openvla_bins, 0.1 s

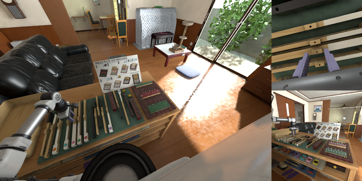R -453 194 648, 1 69 72, 38 67 -64, 38. Base. Camera 668, 0 -69 -72

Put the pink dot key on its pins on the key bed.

128 131 131 128 128 128 89 128 128 128
